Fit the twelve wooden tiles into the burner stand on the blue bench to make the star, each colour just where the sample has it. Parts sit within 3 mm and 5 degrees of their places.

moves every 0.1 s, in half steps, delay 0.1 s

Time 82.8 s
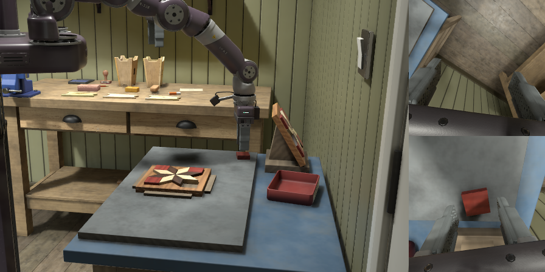C516 R530610610500600500495500600055e476510596 L458540679499600500469500595094e411432672

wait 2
R497510497500500500492
R500524497
R499526499
R499518499
R497508500
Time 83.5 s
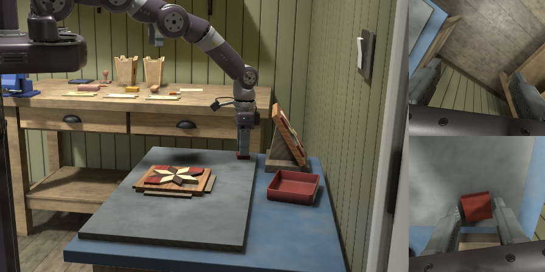C516 R530614609499600500495500600047e476515596 L458540679499600500469500595094e411432672

hold
R497498500
R497498500500500500487
hold
hold
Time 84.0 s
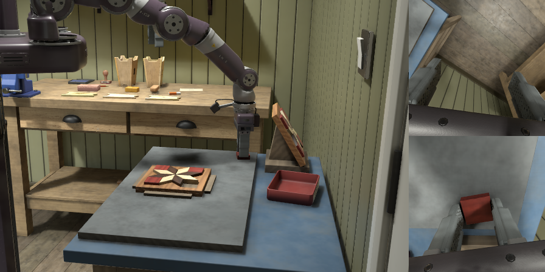C516 R530615610500600500495500600038e476517596 L458540679499600500469500595094e411432672

hold
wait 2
R499484499
R497468494
R483456474500502500500
R466452448500504500500
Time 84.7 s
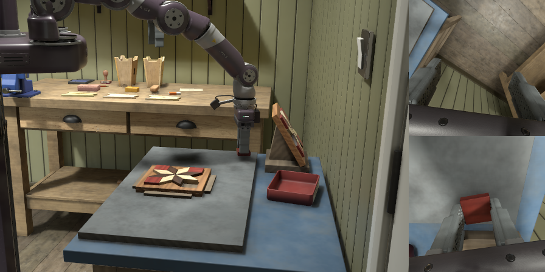C516 R530611608500600500495500600038e476513596 L458540679499600500469500595094e411432672

R453466424500506500500
R445486409500508503500
R442496404500508503500
R442498404499508501500
R442500404497508500500
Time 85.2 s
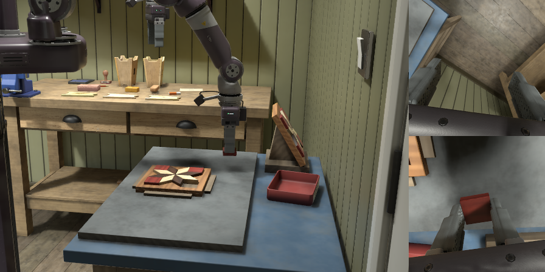C516 R517605586500600501502499600038e474494584 L458540679499600500469500595094e411433672

R443500405497506500500
R442498404499506501500
R442498404499508501500
R442500404499508501500
R443500408499508501500
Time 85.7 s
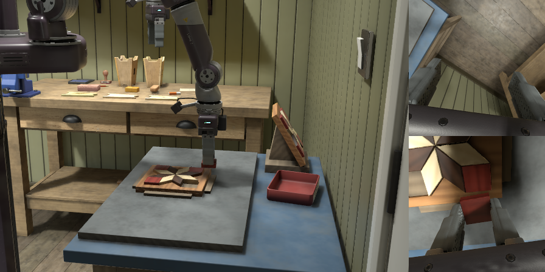C516 R502605560500600501509499600038e470487567 L458540679499600500469500595094e411433672

R450500419499508501500
R459504433497508500500
R472508456
R483510477499504501500
R492506490
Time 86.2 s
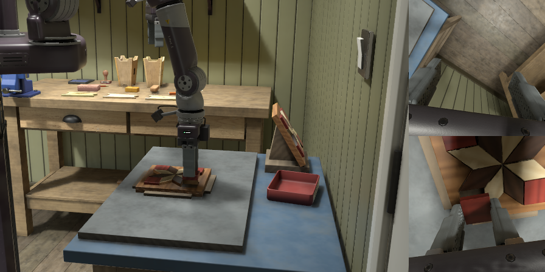C516 R491607542500600500515500599038e465486553 L458540679499600500469500595094e411433672

hold
hold
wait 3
R497498503
hold
hold
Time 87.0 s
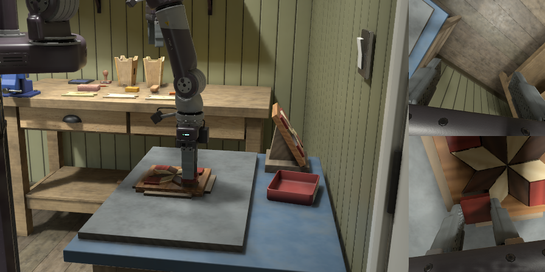C516 R491608542499600500516500599038e465487552 L458540679499600500469500595094e411433672

hold
R497502500
R497508500
R497512500
R497514500
R499510501
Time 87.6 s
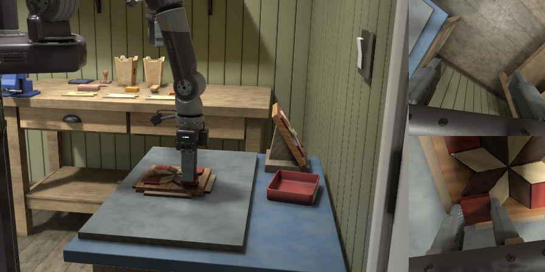C516 R491610542499600500516500599038e465488552 L458540679499600500469500595094e411433672

R499506501
hold
hold
hold
R499498501499500499510
R499498501499500499504
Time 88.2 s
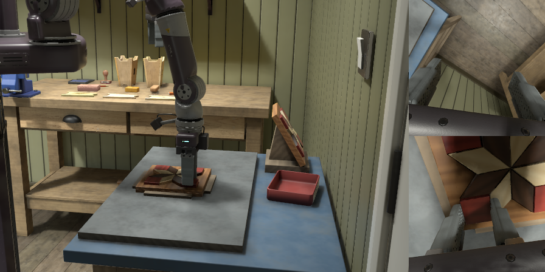C516 R491612542499600500516500599038e466490552 L458540679499600500469500595094e411433672

R497498500500500500500
hold
R497492500
R497480503
R492462506500500500513
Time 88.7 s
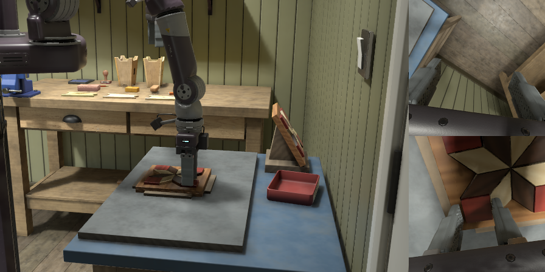C516 R491611542500600500516500599042e465490552 L458540679499600500469500595094e411433672

R484440512
R470428521500500500524
R455426532
R442432539501498501513e456430528
R438440544
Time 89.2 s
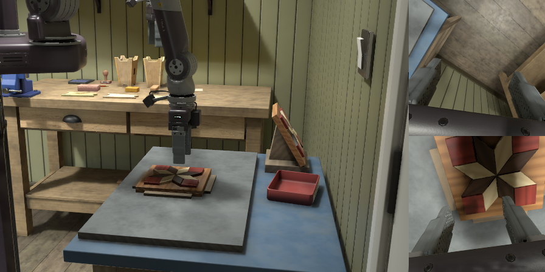C516 R485596546500600499516501599068e460474556 L458540679499600500469500595094e411433672

R440450542501500501513
R447460538
R459472527
R474482517
R485490511
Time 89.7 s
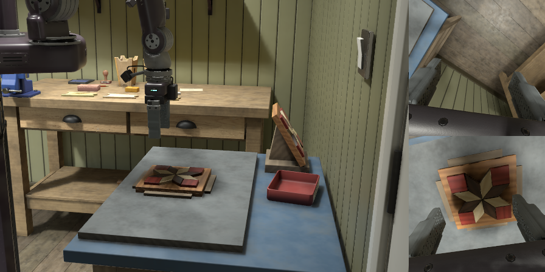C516 R471583556500600500515500599094e449460562 L458540679499600500469500595094e411433672

hold
hold
hold
hold
hold
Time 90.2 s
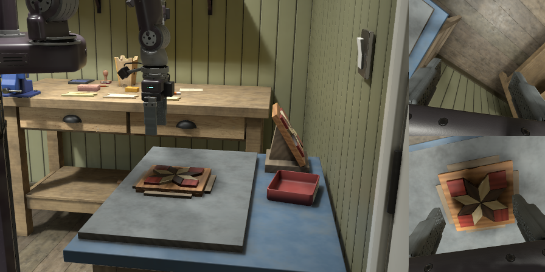C516 R469582557500600500515500599094e448459563 L458540679499600500469500595094e411433672

hold
hold
hold
hold
hold
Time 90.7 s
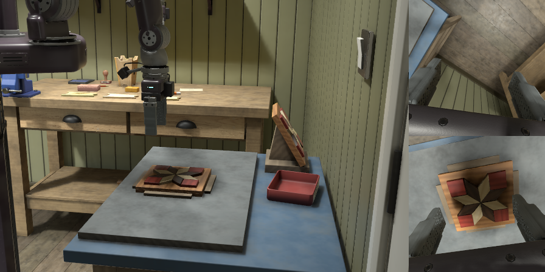C516 R469582557500600500515500599094e448459563 L458540679499600500469500595094e411433672

done
